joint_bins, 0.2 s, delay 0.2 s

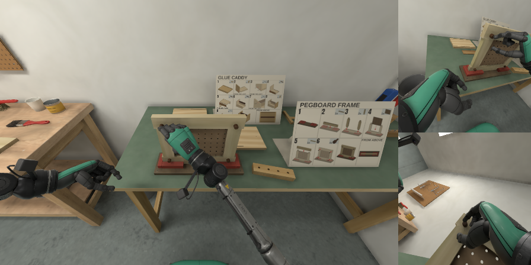R joints 6 5 -34 107 -70 13 68, 464 123 231, 72 63 -29, 7 35 94, 18, tips 14 24 124, 15 70 125, 6 44 74, -10 40 66, -22 39 60. L joints -29 37 31 123 90 -69 12, 336 277 139, -10 -75 -66, -99 6 9, 13, tips 15 -27 124, 15 -67 126, 7 -43 74, -10 -40 66, -22 -39 60. Torso joints 342. Base. Head 0 39. Camera 103 0 557, 75 0 -66, 0 -100 0

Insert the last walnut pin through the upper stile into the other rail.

172 177 93 141 149 74 166 106 128 128 128 128 128 128 128 128 128 128 128 128 128 128 128 129 129 127 127 128 128 129 34 128 128 128 128 128 128 128 128 128 128 128 128 128 128 128 128 128 128 128 128 128
